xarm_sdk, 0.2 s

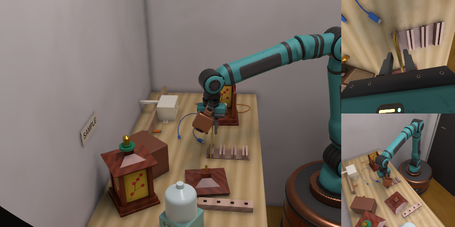R 714 82 913, 0 0 -100, -97 26 0, 27. Camera 984 1448 1723, -7 -88 -46, -99 10 -5
arm.set_servo_cartesian([713.8, 82.5, 912.7, 179.8, -0.2, -104.9])
arm.set_gripper_position(205)

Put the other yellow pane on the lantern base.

arm.set_servo_cartesian([714.8, 84.0, 912.5, 179.8, -0.2, -104.9])
arm.set_gripper_position(0)
